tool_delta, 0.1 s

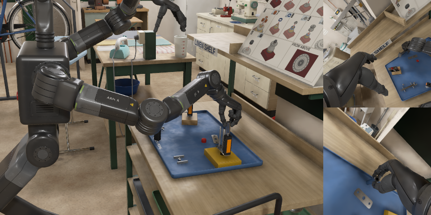R 276 569 1309, 0 100 0, 96 0 28, 11, tips 14 32 124, 24 58 126, 5 59 125, -10 40 58, -21 41 53. L 35 213 1438, 0 100 0, -96 0 -27, 96, tips 15 12 123, 21 -106 124, 4 -106 125, -13 -107 122, -28 -104 102. Base. Camera 638, 0 36 93, 100 -1 0

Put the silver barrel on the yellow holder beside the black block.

R499500482500500500489t503518494i498490496m500493497r500501498l500501498 L500500500 B500500500
